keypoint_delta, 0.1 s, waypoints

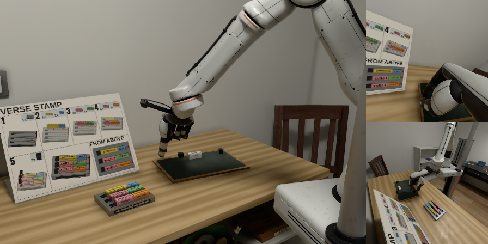R -62 440 1114, -23 96 15, 2 -14 99, 3, tips 21 49 176, 23 82 178, 10 64 89, -14 61 80, -31 60 72. Camera 548, 1 29 96, 100 -2 0

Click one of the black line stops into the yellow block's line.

R425491423495498499486498489t502517495i502485495m500500500r500500500l501499500
